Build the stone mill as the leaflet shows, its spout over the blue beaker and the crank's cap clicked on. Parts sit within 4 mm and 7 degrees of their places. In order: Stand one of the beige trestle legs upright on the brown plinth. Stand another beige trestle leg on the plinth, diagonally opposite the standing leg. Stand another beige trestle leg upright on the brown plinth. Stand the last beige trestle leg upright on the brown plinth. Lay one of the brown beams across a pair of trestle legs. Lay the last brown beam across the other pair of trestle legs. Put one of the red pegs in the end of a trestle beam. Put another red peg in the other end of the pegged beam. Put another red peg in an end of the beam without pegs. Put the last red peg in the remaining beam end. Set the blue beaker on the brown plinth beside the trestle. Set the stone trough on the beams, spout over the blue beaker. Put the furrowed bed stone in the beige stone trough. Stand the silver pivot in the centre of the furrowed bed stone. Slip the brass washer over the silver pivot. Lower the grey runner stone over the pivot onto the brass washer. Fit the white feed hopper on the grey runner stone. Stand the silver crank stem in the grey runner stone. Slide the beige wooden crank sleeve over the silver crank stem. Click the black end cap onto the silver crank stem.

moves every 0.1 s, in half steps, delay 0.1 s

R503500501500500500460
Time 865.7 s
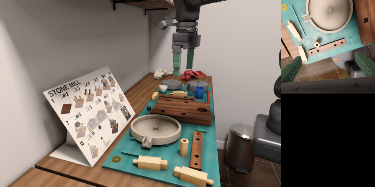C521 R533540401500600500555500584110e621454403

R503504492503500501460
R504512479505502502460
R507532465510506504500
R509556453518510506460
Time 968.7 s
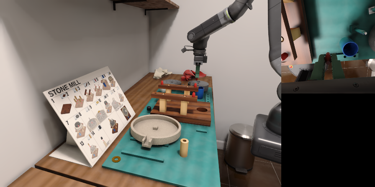C521 R573573502501600501531499595013e614460438

R410494436
R410494436
R410494436
R412494435
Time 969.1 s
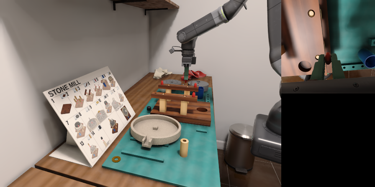C521 R556572489501600501531499595013e609461434

R413494437
R413494437
R413492437
R412494435
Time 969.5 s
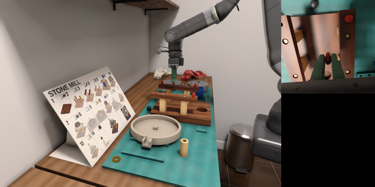C521 R534571474501600501532499595013e598464428

R413496437
R419500441
R434506452
R456514466
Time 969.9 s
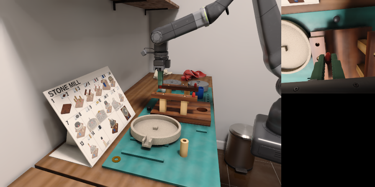C521 R516571461501600501531499595013e589468424

R478516483
R493506494499500503500
R500500500
R503498501
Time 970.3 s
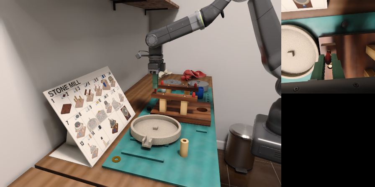C521 R513574459500600500532500595013e586470423

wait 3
R504498500
hold
R503498501
hold
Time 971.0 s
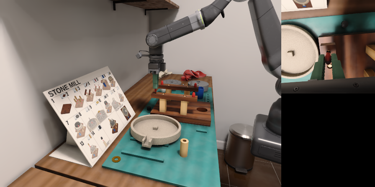C521 R513574459500600500532500595013e586470423

hold
R503504501
R503510503498500501500
R503512501
R502510499
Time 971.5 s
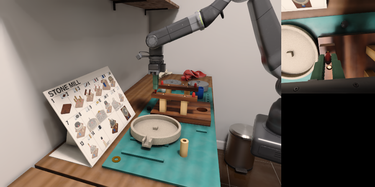C521 R513575460500600500532501595013e586470424

R502512499
R502514499
R503518501
R504518500
